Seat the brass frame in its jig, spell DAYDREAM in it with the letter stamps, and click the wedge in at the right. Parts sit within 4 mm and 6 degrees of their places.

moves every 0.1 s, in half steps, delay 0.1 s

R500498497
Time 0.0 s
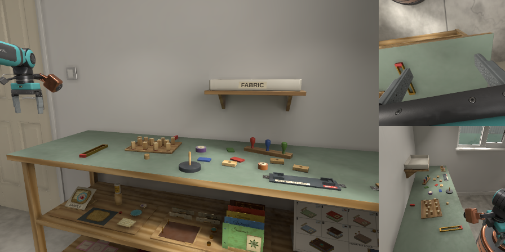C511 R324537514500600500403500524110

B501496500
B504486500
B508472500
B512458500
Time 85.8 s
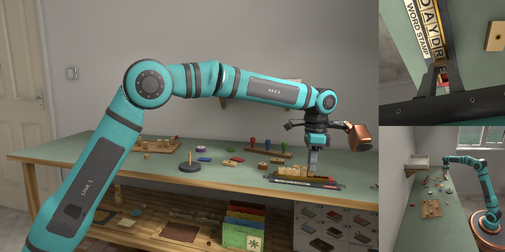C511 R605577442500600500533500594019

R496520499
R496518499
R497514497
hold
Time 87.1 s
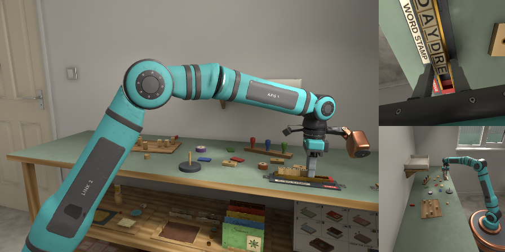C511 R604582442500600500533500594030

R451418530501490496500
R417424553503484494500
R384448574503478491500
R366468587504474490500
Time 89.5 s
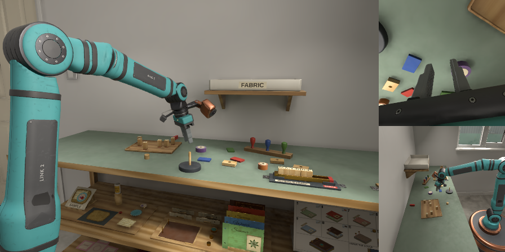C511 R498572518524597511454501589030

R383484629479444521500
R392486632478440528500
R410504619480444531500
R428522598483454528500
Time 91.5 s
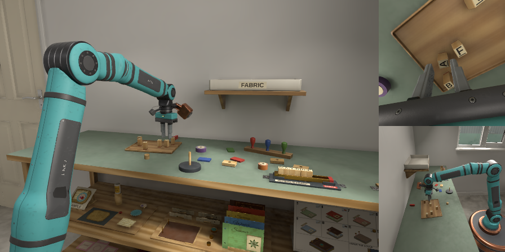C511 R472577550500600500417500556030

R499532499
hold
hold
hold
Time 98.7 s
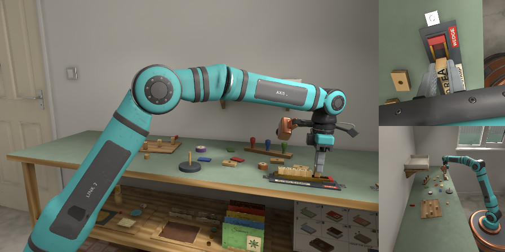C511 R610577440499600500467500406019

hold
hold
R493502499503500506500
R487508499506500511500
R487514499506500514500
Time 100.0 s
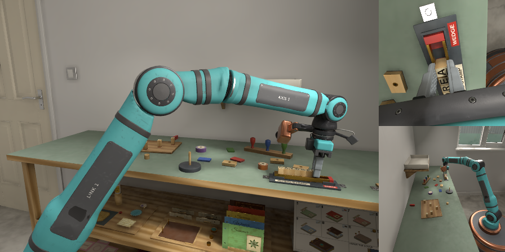C511 R608582440493600502467500406019

hold
R501492499500500497500
R506480497499500493500
R511466497497500489500
R513456496496500487500
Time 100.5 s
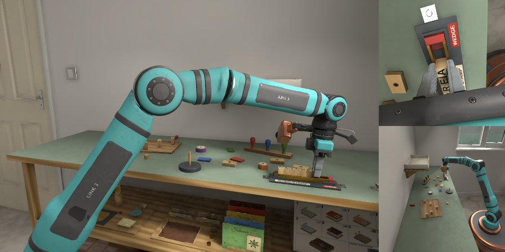C511 R609581440495600502467500406019

R508462497
hold
hold
hold
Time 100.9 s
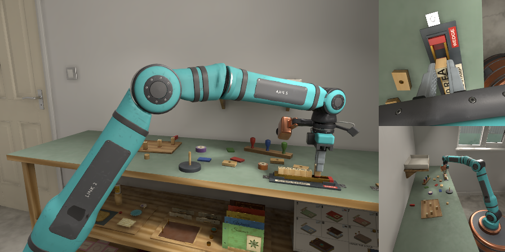C511 R610577440500600500467500406019

hold
R493502499503498506500
R490508499504498513500
R490514499504498513500
R492518500
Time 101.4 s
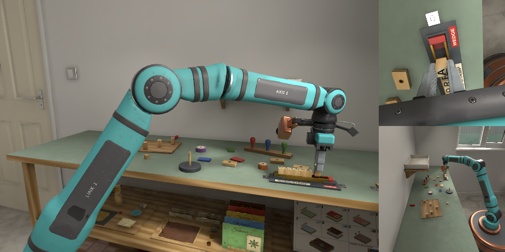C511 R610577440498600501468500405019

R490518501
R487518501
R487520501501500501500
R492520500
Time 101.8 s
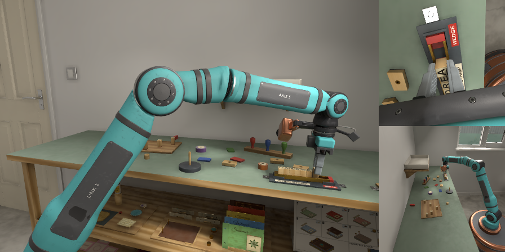C511 R609580440494600502468500405019

hold
hold
hold
R501492499499500499500
R506478497497502494500
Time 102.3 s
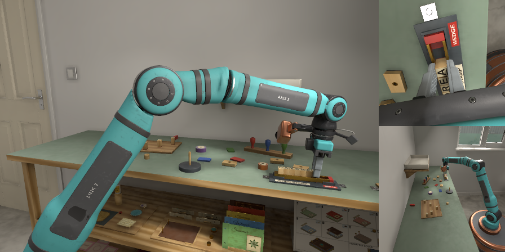C511 R608582440494600502468500405019

R510466496496502490500
R511456494496502487500
R510462496
hold
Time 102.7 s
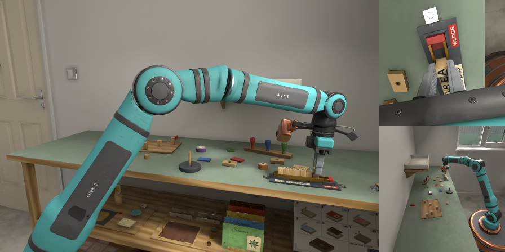C511 R609579440497600501467500406019

hold
R499494499
hold
hold
hold
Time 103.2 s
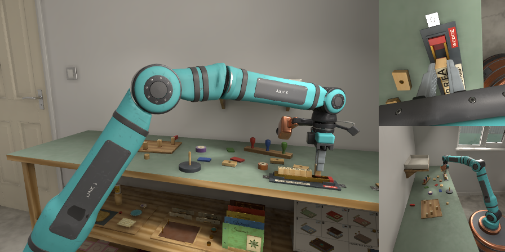C511 R610576440500600500467500406019

R494502500503498506500
R492508500504498513500
R490514499506498514500
R492518500
R489520500
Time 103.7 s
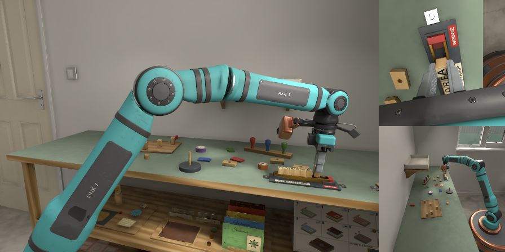C511 R610578440494600502468500405019

R487518501
R487520501
R492518500
R494514500
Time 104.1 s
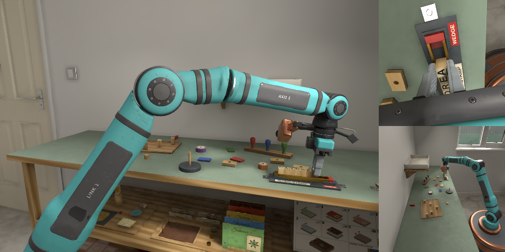C511 R608581440493600503468500405019

hold
hold
hold
R501492499500500497500
R506478497499500493500
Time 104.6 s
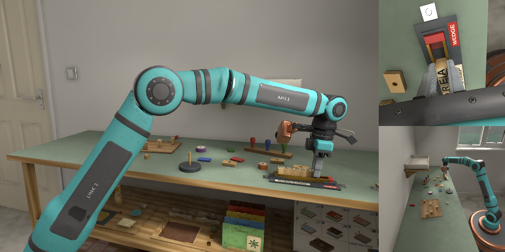C511 R608582440494600502468500405019

R511466497496502490500
R513456496496502487500
R510464496
hold
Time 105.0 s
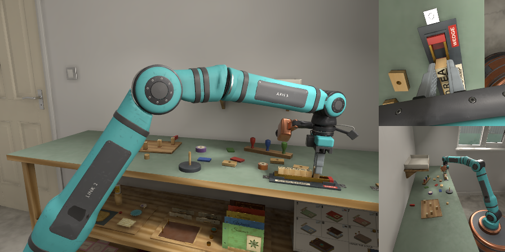C511 R610578440498600501467500405019

hold
hold
hold
R493498499500498500500
R489500500
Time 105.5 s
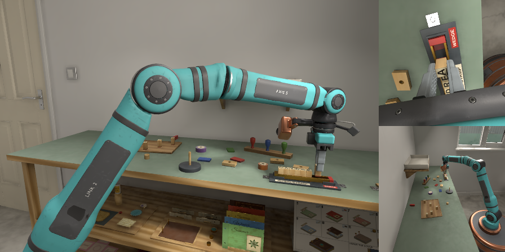C511 R610577440500600500467500406019

R489506500
R492510500
R494514500
R494518500
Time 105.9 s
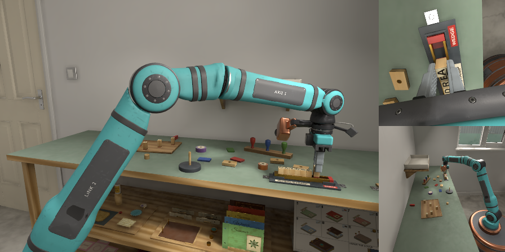C511 R609578440500600500468500405019

R494520500
R496520499
hold
R499506499
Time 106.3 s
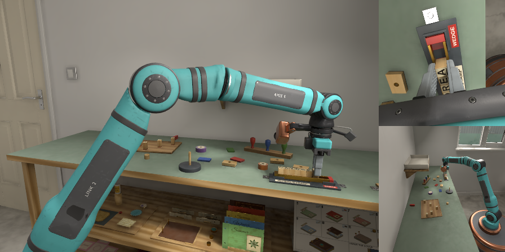C511 R609581440500600500468500405019

hold
hold
hold
R497496497500500500511
hold
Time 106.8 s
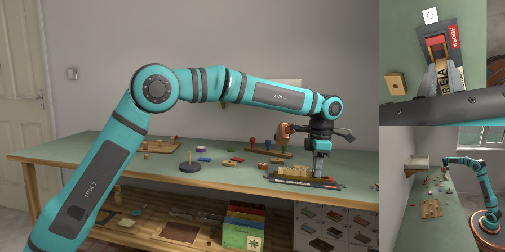C511 R609582440500600500468500405019

hold
R497496500
R494480503
R489446506501500499500
R463424520504504499500
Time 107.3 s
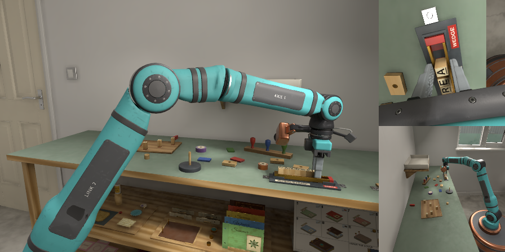C511 R609582440499600500468500405030

R425418541507510499500
R387436563508514500500
R362458577510518499500
R349478584511520500500
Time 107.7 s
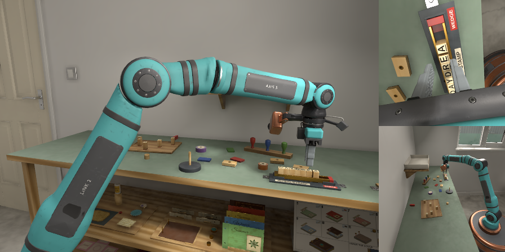C511 R601572445500600502465502406030

R345490589511522500500
R345496591513522501500
R344498593513522501500
R344500593513522501500
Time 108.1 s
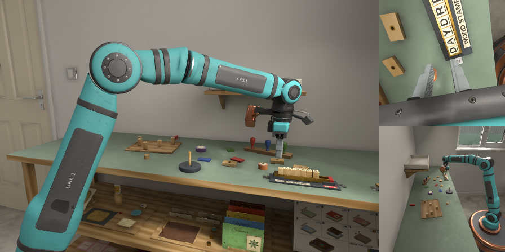C511 R579569458501600507455507411030

R344500593513522501500
R345500594513524501500
R346500596511526503500
R346500596510526504500
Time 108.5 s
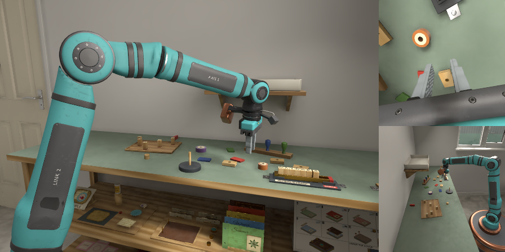C511 R557570472502599513445512417030

R348500597510528504500
R349498599509530506500
R351498600509532506500
R349496601506534508500
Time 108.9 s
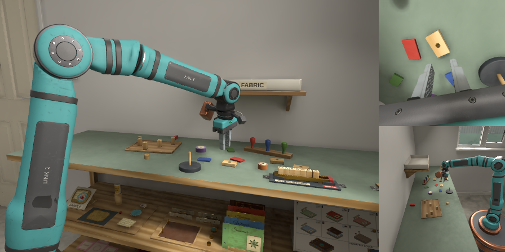C511 R535570487503598517434515427030

R351498603504536510500
R354496606501540510500
R355496607500542511500
R356494608499544510500
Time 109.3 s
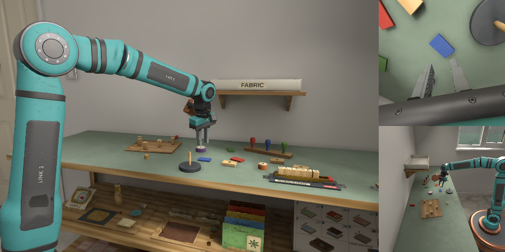C511 R513570502502598519421513440030

R356492608497546511500
R358492610496548510500
R359492611494550511500
R361492613493550510500
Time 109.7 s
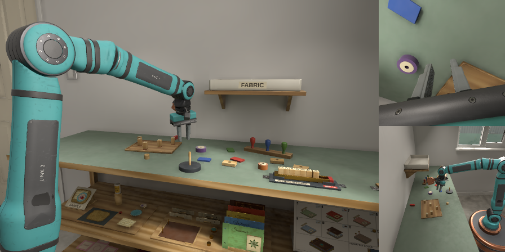C511 R492570518502599517409508460030

R361492613492550511500
R362492614492550509500
R362492614490552507500
R362492614489552506500
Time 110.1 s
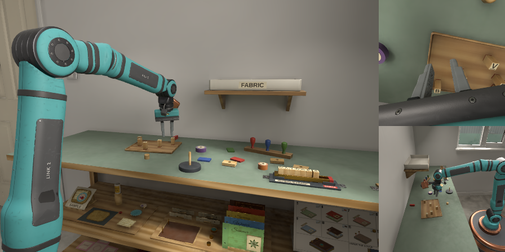C511 R472569535500599512401502485030

R364492613489552506500
R362494614489550506500
R364500613489550503500
R375514604490546501500
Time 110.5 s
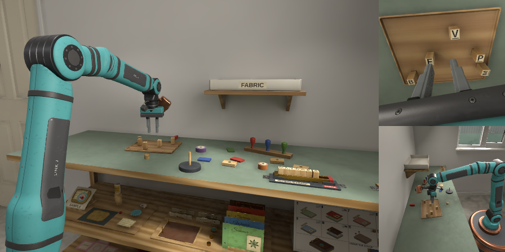C511 R452568552500600506401500512030

R392532590492540500500
R420538564494528500500
R451530538496518501500
R477514517499508501500
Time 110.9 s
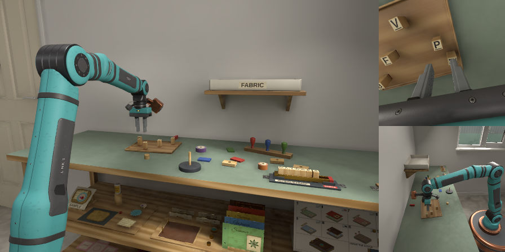C511 R435572567501600501406500533030

hold
R497498500
R499498499
hold
hold
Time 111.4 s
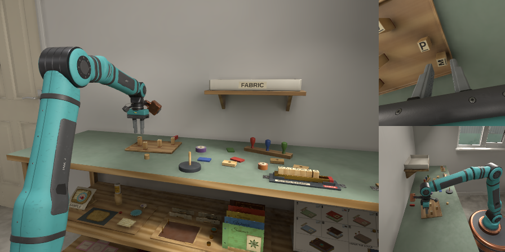C511 R432574570500600500407500536030

hold
R503498497
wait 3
R500498497
hold
hold
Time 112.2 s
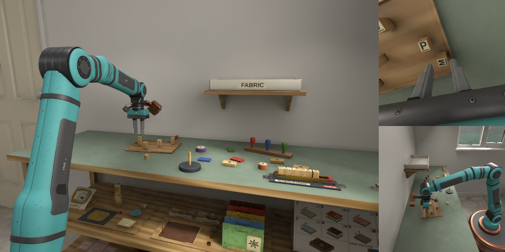C511 R433574569500600500407500536030

R500518497
R501536499
R501550499
R501548499
R500532497
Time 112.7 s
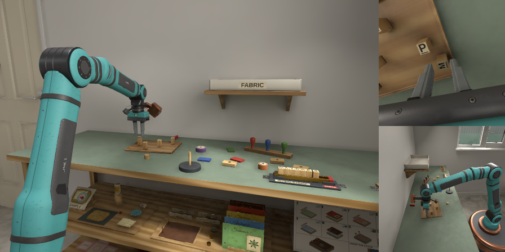C511 R433578569500600500407500536030

R500518497
hold
hold
hold
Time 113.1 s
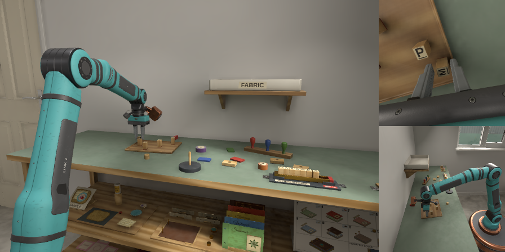C511 R433582569500600500407500536030

hold
R500498500500500500470
hold
hold
hold
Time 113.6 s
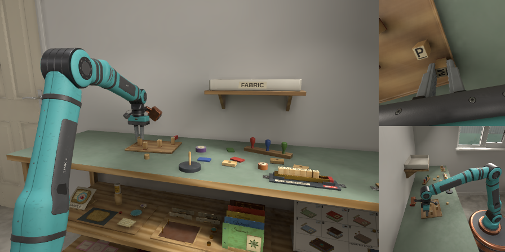C511 R433582569500600500407500536019

R500478497
R503446494
R520416480501492499500
R549402456504480496500
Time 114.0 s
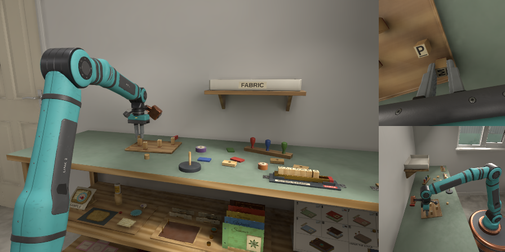C511 R433579569500600500407500536019

R582414429504466493500
R608436407506456491500
R624462395504450490500
R632482389504448487500
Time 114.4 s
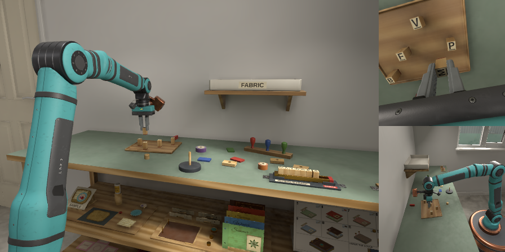C511 R444567560503600503402502520019

R635490386504448487500
R635496386503448486500
R635498386501448487500
R635498386501450487500
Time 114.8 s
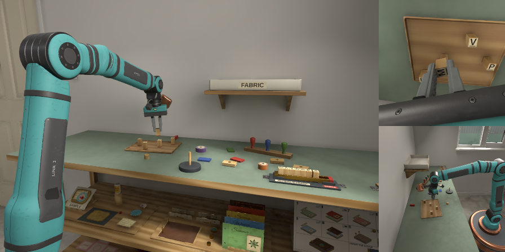C511 R464566543508600506401508494019

R636500387500450486500
R636500387499452487500
R635500389499452487500
R637498390497454489500
